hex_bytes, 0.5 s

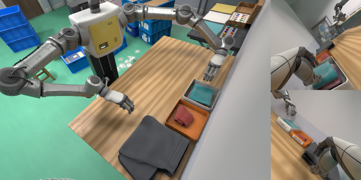R -91 675 416, 35 92 -17, 83 -39 -40, 40, tips 14 23 134, 25 79 135, 7 79 135, -11 79 132. L 404 657 608, -23 90 -36, 50 43 76, 33, tips 15 -26 134, 25 -75 135, 6 -76 136, -11 -76 131. Base. Camera 1601, -5 78 63, 100 7 0

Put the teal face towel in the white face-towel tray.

8048017FE8008008009EA80080080080080080080080080080080080098A86360065F7966D4A7E8048128008008008008007F48008007F4800800800800
